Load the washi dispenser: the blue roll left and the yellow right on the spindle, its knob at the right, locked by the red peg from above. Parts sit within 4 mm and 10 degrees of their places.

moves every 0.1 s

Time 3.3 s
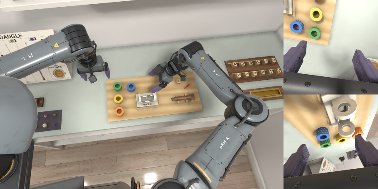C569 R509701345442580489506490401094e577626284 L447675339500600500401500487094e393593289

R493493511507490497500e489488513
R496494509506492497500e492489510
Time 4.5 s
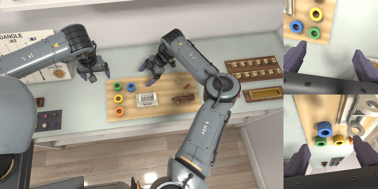C569 R499704352448582474543499410080e555622301 L446675339500600500401500487094e393593289

R473527508497478505500e419508530
R475529505498482505500
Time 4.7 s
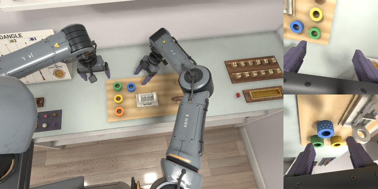C569 R493710354450579463558498418066e537624307 L447675339500600500401500487094e393593289

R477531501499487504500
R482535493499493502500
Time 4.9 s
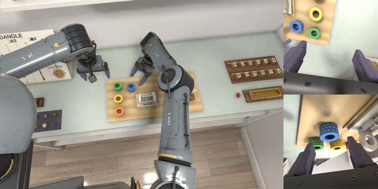C569 R488717354452577457566500425066e524629309 L446675339500600500401500487094e393593289

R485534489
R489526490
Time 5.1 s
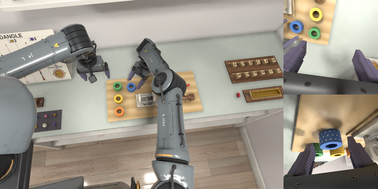C569 R484725352453576456568499427066e521634309 L447675339500600500401500487094e393593289

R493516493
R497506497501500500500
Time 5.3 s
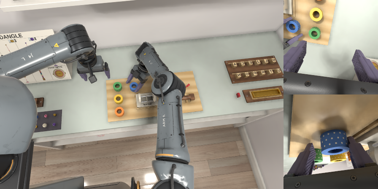C569 R482728350453576456568499426066e522637309 L447675339500600500401500487094e393593289

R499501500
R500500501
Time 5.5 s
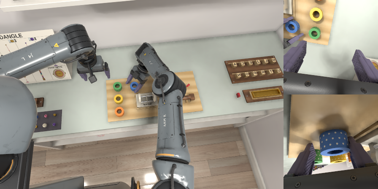C569 R482729350453577456568500427066e522637309 L447675339500600500401500487094e393593289

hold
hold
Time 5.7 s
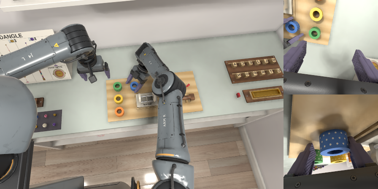C569 R482729350453577456568500427066e522637309 L447675339500600500401500487094e393593289

hold
R501498501 L500501500500501499472
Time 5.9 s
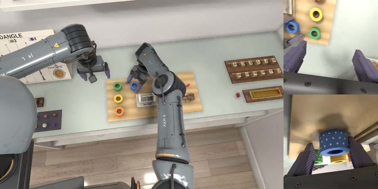C569 R482729350453577456568500427066e522637309 L447675339500600500401500487094e393593289

R504486504 L502508498501509496500e490500500
R509473508500501500500 L503515497502517493500e480503500
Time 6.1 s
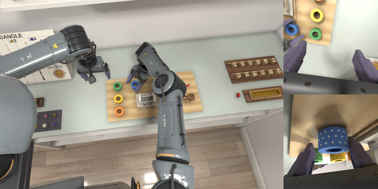C569 R483726350453577456568500427066e523635309 L447676338503600500400503493090e391593289

R515469510500504500500 L504522496503525489500e471509501
R520473510500507500500 L506527494505531487500
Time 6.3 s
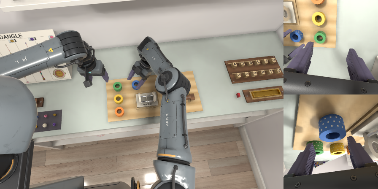C569 R486719353451577458566500425066e526630309 L448681338511599502401510512066e385595289

R523481509499511500500 L506529492508532486500
R522488508499512500500 L507529493509532486500
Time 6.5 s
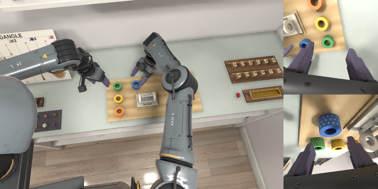C569 R491715355448577462559500419066e532628309 L449687336521598503409519537066e377599289

R513495505500507500500 L506529493511532486500
R504498502 L506529493513532486500
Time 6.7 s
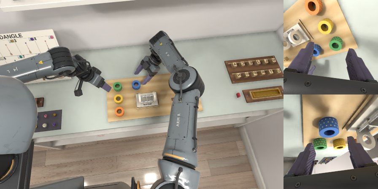C569 R495713357446577465554500416066e536627308 L451694334533594505423524560066e371604289

L504529493515531487500e476520496
L505528494516529487500e480520496
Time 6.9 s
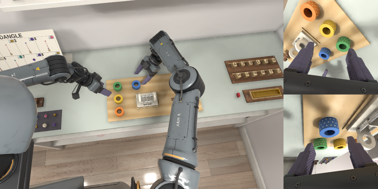C569 R494713356446576465554500416066e536627308 L452700333543590506443522579066e365608288

L506527494518528487500e479521495
L506526493519526488500
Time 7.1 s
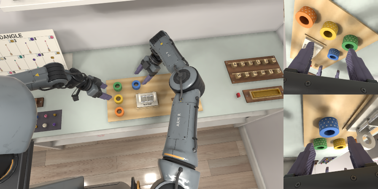C569 R495713357446577465554500416066e536627308 L454706331553584507463515592066e361613287

L504521495516520490500
L502515497512515493500
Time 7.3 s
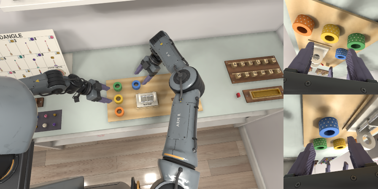C569 R495713356446576465554500416066e536627308 L455711330561579508480505598066e359618286

L501508499506508496500
hold
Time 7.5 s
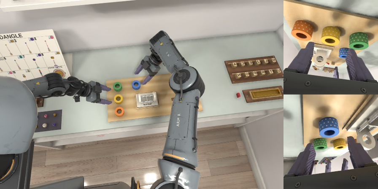C569 R495713356446576465554500416066e536627308 L455713330564577508487500599066e358620286

L500500500500500500500
hold
R500502500
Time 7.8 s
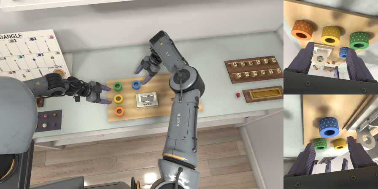C569 R495713356446577465554500416066e536627308 L455713330564577508487500599066e358620286

R497512499500501500500
R494522497
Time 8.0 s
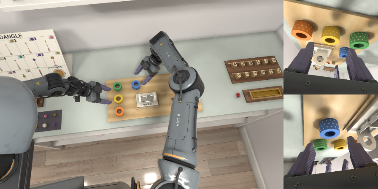C569 R494715356446577465554500416066e535629308 L455713330564577508487500599066e358620286

R492529495
R492529496
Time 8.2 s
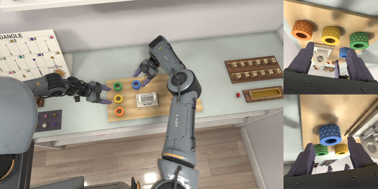C569 R492722355446576465554500416066e534633308 L455713330564577508487500599066e358620286

R492523496
R492514495
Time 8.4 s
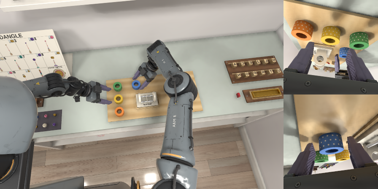C569 R490727354446576465554500416066e532637307 L455713330564577508487500599066e358620286

R496507497 L500500500
R499502500
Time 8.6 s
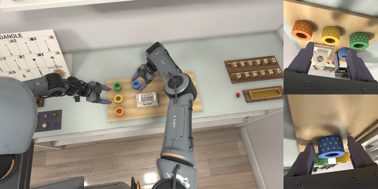C569 R489729353446576465554500416066e532638307 L455713330564577508487500599066e358620286

hold
hold
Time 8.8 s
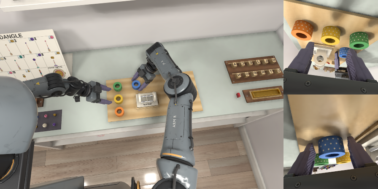C569 R489729354446577465553500416066e532638307 L455713330564577508487500599066e358620286

R500500500500500500460
R501500500500500500460
R500500500500500500460
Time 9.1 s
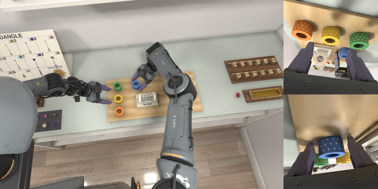C569 R489729354446577465553500416066e532638307 L455713330564577508487500599066e358620286

hold
hold
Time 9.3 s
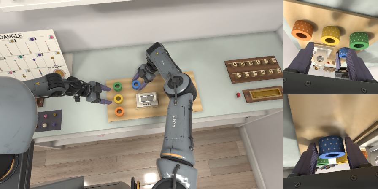C569 R489729354446577466553500415050e532638307 L455713330564577508487500599066e358620286

R500500500500500500460
R500500500500500500490
R500500500500500500490
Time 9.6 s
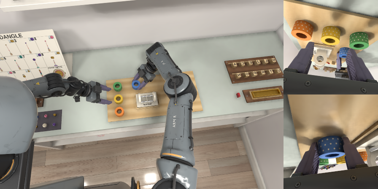C569 R489729354446577466553500415048e532638307 L455713330564577508487500599066e358620286

R500497500500500500490
R500484500
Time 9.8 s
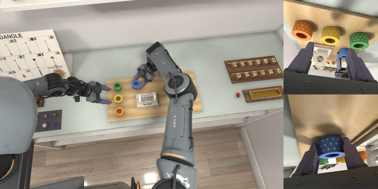C569 R489728353446576465553500415048e533637307 L455713330564577508487500599066e358620286

R501470500501499500500
R502461499503496502500
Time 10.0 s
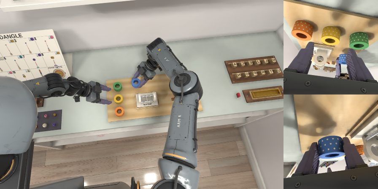C569 R489720354446577466555501416048e536633307 L455713330564577508487500599066e358620286

R503460497506492505500
R505470495510488508500
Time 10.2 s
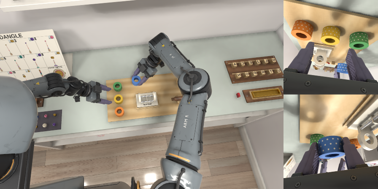C569 R490711353445576467560509421048e542627306 L455713330564577508487500599066e358620286

R506482493514484510500
R507490491518479512500
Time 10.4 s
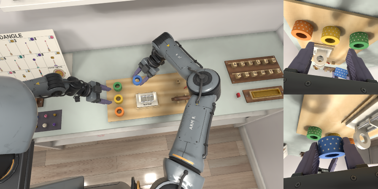C569 R492708351443576468569524432048e548624304 L455713330564577508487500599066e358620286

R509494490522476514500
R510496490525475514500
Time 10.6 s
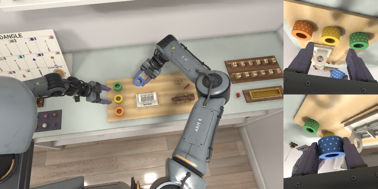C569 R494707349441575470577542452048e554623301 L455713330564577508487500599066e358620286

R510497490525475514500
R510496490526474514500
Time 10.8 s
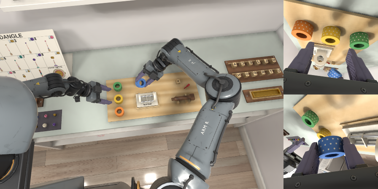C569 R496707347438574473579558478048e560621298 L455713330564577508487500599066e358620286

R510496490526474513500
R510496490526475513500
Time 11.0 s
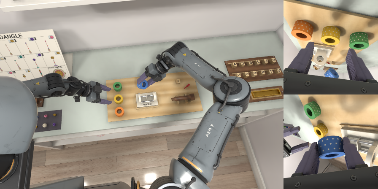C569 R498706344436573475574567506048e565620294 L455713330564577508487500599066e358620286

R509497489527476513500
R510497489528476512500
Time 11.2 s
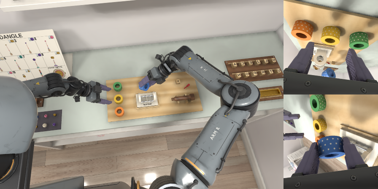C569 R500705342433571478563570534048e570619291 L455713330564577508487500599066e358620286

R510496490528475511500
R510496490528476510500e518498484
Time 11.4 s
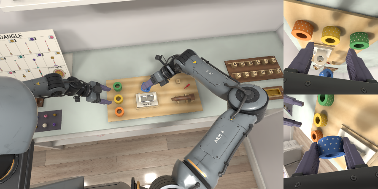C569 R503704340431570481548564560048e574617287 L455713330564577508487500599066e358620286

R510496490529476510500e517502482
R510496489529476510500e518504482
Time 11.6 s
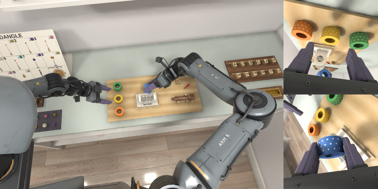C569 R505703337429568483531551580048e578618283 L455713330564577508487500599066e358620286

R510496489529477509500e516503481
R510497490530477509500e515501482
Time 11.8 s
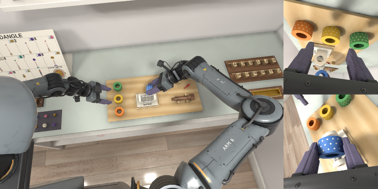C569 R507702335427567486512533594048e582618279 L455713330564577508487500599066e358620286

R509496491529478508500e515503483
R507497492523482506500
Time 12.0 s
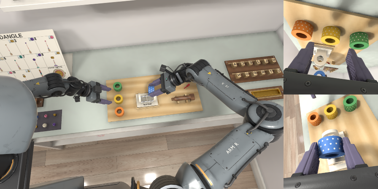C569 R509702333425565488496513599048e585619275 L455713330564577508487500599066e358620286

R506498494517487504500
R503499497510493502500
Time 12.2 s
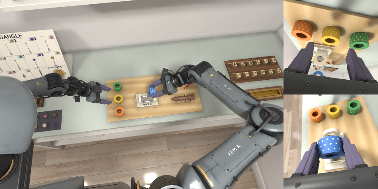C569 R510701332424564489487501599048e587619273 L455713330564577508487500599066e358620286

R501500499
hold
hold
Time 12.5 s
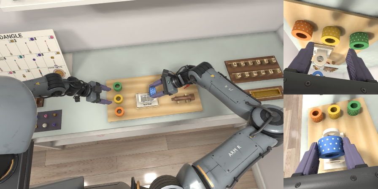C569 R510701332424564490486500599048e587619272 L455713330564577508487500599066e358620286

R490502499 L505511500
R481504498500501499500 L511523501
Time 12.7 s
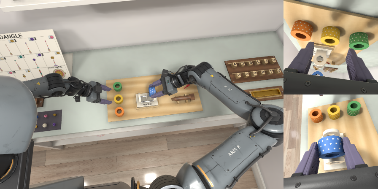C569 R509702332424564490487500599048e587619273 L456715330564577508487500599066e359621286

R478510497 L514529501
R480516498 L515529501
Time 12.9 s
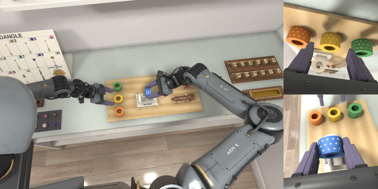C569 R504704331425565490487500599048e585620274 L459722330564577508487501599066e362626288

R485521498 L513523501e517514505
R491523499 L510515501
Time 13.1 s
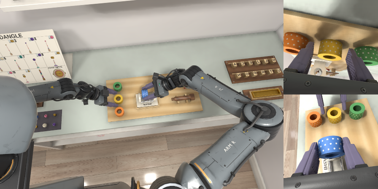C569 R500708330425565490487501599048e584622277 L462727330564577508487501599066e366630289

R496522500 L506507501
R499519500
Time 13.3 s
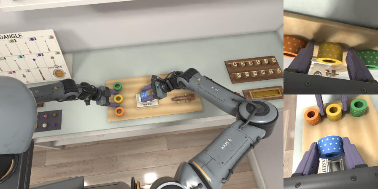C569 R499713331425565490487500599048e582624279 L463729330564577508487500599066e368631290

R500515499
R500512500
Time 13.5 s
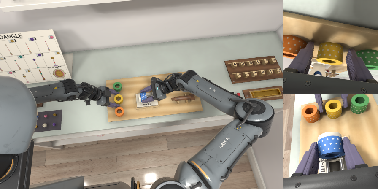C569 R499717330425565490487500599048e582626279 L463729330564577508487500599066e368631290

R500507500
hold
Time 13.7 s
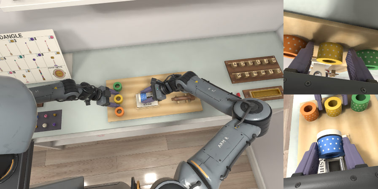C569 R499719330425565490487500599048e581627280 L463729330564577508487500599066e368631290

hold
R500500500500500500512 L500500500500500500460
L500500500500500500460
L500500500500500500460
hold
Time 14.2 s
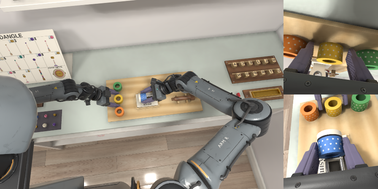C569 R499719330425565490487500599048e581627280 L463729330564577508487500599066e368631290

hold
L500500500500500500460
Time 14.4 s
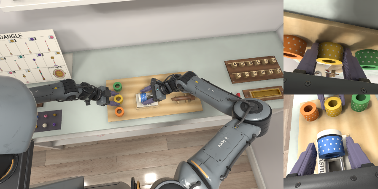C569 R499719330425565490487500599060e581627280 L463729330564577508487500599048e368631290

L500500500500500500490
L500500500500500500490
R502497500 L500497500500500500490
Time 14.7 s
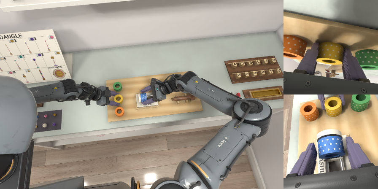C569 R499719330425565490487500599060e581627280 L463729330564577508487500599048e368631290

R510486502 L500484500
R520474503 L501470501501501500500
